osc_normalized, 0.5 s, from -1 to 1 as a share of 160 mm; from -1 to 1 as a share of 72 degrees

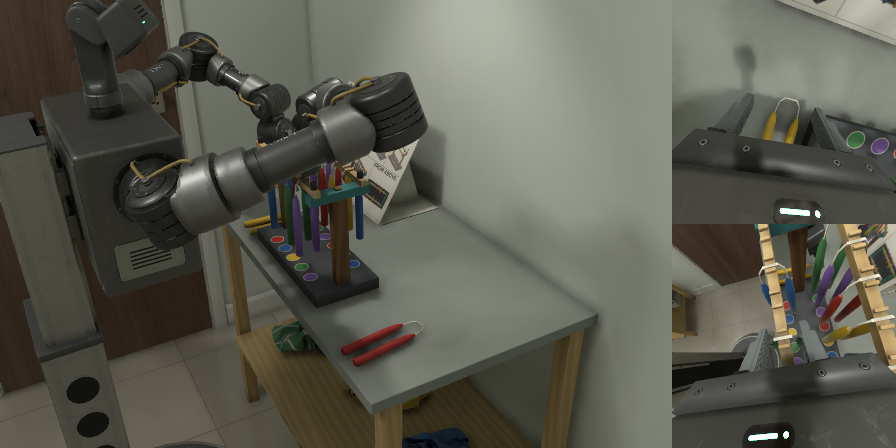R 417 21 267, 2 65 -76, 100 -4 0, 42. L 559 303 62, 29 1 -96, 3 -100 0, 81. Base. Camera -143 -1255 904, 40 78 -48, 88 -48 -4

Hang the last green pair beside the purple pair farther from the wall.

[-0.002, 0.002, -0.028, 0.000, 0.000, 0.000, -0.06, 0.000, 0.000, 0.000, 0.000, 0.000, 0.000, -0.46, 0.000, 0.000, 0.000]
